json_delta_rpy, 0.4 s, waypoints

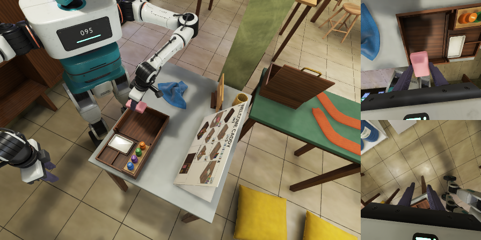R 499 -361 173, -1 -1 -100, -99 14 1, 42. L 371 65 149, -24 -13 -96, 52 -86 -1, 56. Base. Camera 897 -152 935, -36 37 -86, 59 80 10

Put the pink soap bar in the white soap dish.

{"right": {"position": {"x": 0.0, "y": -0.1, "z": 0.5}, "rotation": {"roll": 0.1, "pitch": 0.0, "yaw": 0.0}}, "left": {"position": {"x": 63.7, "y": -109.4, "z": 11.6}, "rotation": {"roll": -0.5, "pitch": -0.6, "yaw": -1.3}, "grip": 0.39}}
